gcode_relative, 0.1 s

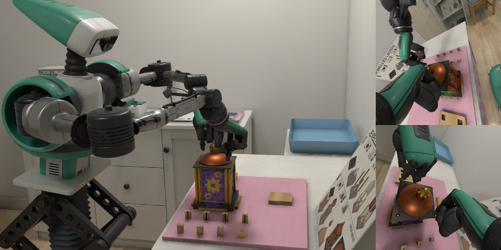R 488 43 177, -1 1 -100, 49 87 0, 0, tips 21 45 80, 17 48 125, 6 44 74, -10 40 66, -22 38 60. L 392 144 178, 1 0 -100, -50 87 0, 0, tips 21 -44 81, 17 -47 124, 6 -44 74, -10 -40 67, -23 -39 60. Base. Camera 700 -1192 585, -25 94 -24, 97 25 -4

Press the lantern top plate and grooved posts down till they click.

T1 G91 G1 X0.0 Y-0.2 Z-0.5 A0.0 B0.0 C0.0 S0.1
T2 G91 G1 X-0.4 Y-0.8 Z-0.4
